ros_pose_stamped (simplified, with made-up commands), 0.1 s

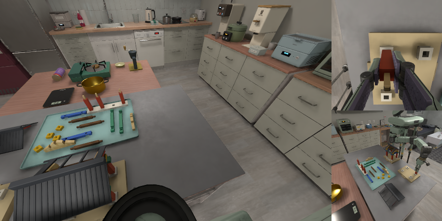R 404 635 902, 1 0 -100, 100 -1 1, 19. Base. Camera 234 -25 1331, 68 -21 -70, -30 -95 0
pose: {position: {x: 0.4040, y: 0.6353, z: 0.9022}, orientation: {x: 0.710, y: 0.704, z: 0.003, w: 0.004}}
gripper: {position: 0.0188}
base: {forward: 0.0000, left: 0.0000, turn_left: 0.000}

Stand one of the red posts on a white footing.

pose: {position: {x: 0.4040, y: 0.6353, z: 0.9002}, orientation: {x: 0.710, y: 0.704, z: 0.000, w: 0.006}}
gripper: {position: 0.0310}
base: {forward: -0.0001, left: 0.0002, turn_left: 0.000}
